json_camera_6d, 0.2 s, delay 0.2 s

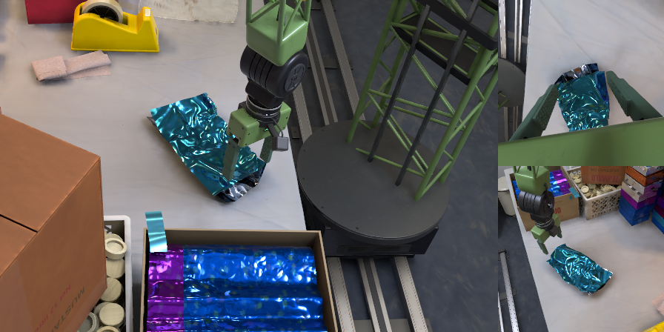R -4 -3 1324, -19 71 68, -75 35 -57, 87. Base. Camera 1821, 13 -66 -74
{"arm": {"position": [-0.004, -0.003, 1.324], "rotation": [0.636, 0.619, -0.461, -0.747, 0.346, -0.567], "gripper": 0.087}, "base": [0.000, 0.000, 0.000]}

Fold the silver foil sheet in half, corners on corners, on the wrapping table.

{"arm": {"position": [-0.020, 0.000, 1.331], "rotation": [0.662, 0.598, -0.451, -0.670, 0.205, -0.713], "gripper": 0.052}, "base": [0.000, 0.000, 0.000]}
